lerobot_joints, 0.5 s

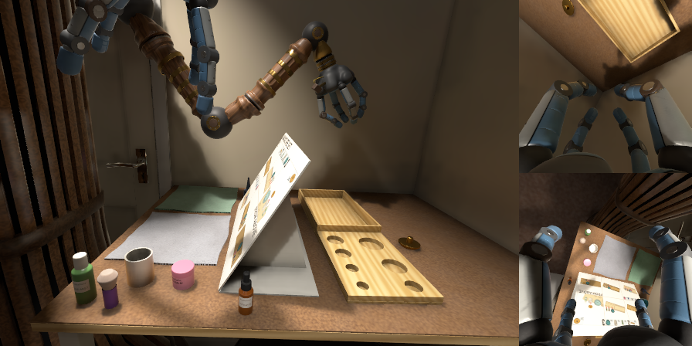R joints 79 90 -87 144 115 -89 0, 335 -257 393, -36 20 -91, 43 90 3, 195, tips 0 -110 179, 109 0 179, 0 109 179, -109 0 179. L joints -9 33 6 106 -5 -108 1, 816 195 316, 50 0 -87, -87 -1 -50, 52, tips 0 36 179, 36 0 179, 0 -36 179, -35 0 179. Torso joints 591. Base. Camera 497 -662 349, 3 96 -27, 100 -2 4
{"right_j1.pos": 78.6, "right_j2.pos": 90.1, "right_j3.pos": -87.5, "right_j4.pos": 144.2, "right_j5.pos": 115.4, "right_j6.pos": -89.1, "right_j7.pos": 0.5, "right_grip.pos": 100, "right_thumb_x.pos": 0.0, "right_thumb_y.pos": -109.6, "right_thumb_z.pos": 178.9, "right_index_x.pos": 109.4, "right_index_y.pos": 0.0, "right_index_z.pos": 179.0, "right_middle_x.pos": 0.0, "right_middle_y.pos": 109.4, "right_middle_z.pos": 179.0, "right_ring_x.pos": -109.4, "right_ring_y.pos": 0.0, "right_ring_z.pos": 179.0, "left_j1.pos": -9.0, "left_j2.pos": 32.8, "left_j3.pos": 5.6, "left_j4.pos": 105.8, "left_j5.pos": -5.2, "left_j6.pos": -108.0, "left_j7.pos": 1.0, "left_grip.pos": 27, "left_thumb_x.pos": 0.0, "left_thumb_y.pos": 35.9, "left_thumb_z.pos": 178.9, "left_index_x.pos": 35.6, "left_index_y.pos": 0.0, "left_index_z.pos": 178.7, "left_middle_x.pos": 0.0, "left_middle_y.pos": -35.6, "left_middle_z.pos": 178.7, "left_ring_x.pos": -35.3, "left_ring_y.pos": 0.0, "left_ring_z.pos": 178.7, "t1.pos": 591.1, "forward.pos": 0.0, "left.pos": 0.0, "turn_left.pos": 0.0}

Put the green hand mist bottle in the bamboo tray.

{"right_j1.pos": 77.9, "right_j2.pos": 90.0, "right_j3.pos": -87.8, "right_j4.pos": 143.2, "right_j5.pos": 115.2, "right_j6.pos": -89.2, "right_j7.pos": 0.3, "right_grip.pos": 100, "right_thumb_x.pos": 0.0, "right_thumb_y.pos": -109.6, "right_thumb_z.pos": 178.9, "right_index_x.pos": 109.4, "right_index_y.pos": 0.0, "right_index_z.pos": 179.0, "right_middle_x.pos": 0.0, "right_middle_y.pos": 109.4, "right_middle_z.pos": 179.0, "right_ring_x.pos": -109.4, "right_ring_y.pos": 0.0, "right_ring_z.pos": 179.0, "left_j1.pos": -8.9, "left_j2.pos": 33.2, "left_j3.pos": 5.7, "left_j4.pos": 104.4, "left_j5.pos": -5.1, "left_j6.pos": -107.1, "left_j7.pos": 0.9, "left_grip.pos": 27, "left_thumb_x.pos": 0.0, "left_thumb_y.pos": 35.9, "left_thumb_z.pos": 178.9, "left_index_x.pos": 35.9, "left_index_y.pos": 0.0, "left_index_z.pos": 178.8, "left_middle_x.pos": 0.0, "left_middle_y.pos": -35.9, "left_middle_z.pos": 178.8, "left_ring_x.pos": -35.6, "left_ring_y.pos": 0.0, "left_ring_z.pos": 178.8, "t1.pos": 591.2, "forward.pos": -107.5, "left.pos": -29.7, "turn_left.pos": 3.8}
